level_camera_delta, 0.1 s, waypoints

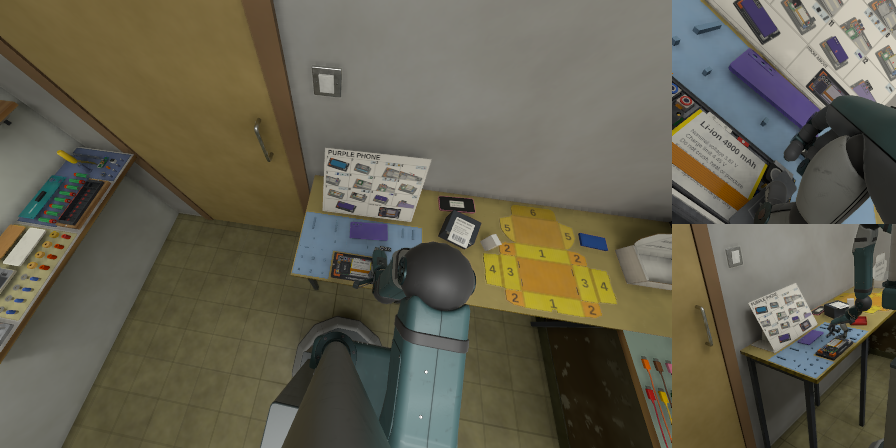R 153 878 219, 1 100 7, 17 -7 98, 14, tips 17 27 106, 17 68 107, 6 43 74. Base. Head 100 66. Camera 908, 0 91 41, 100 0 0

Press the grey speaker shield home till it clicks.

R488501493500500500499t500499500i500500500m500500500 B500500500 E499500
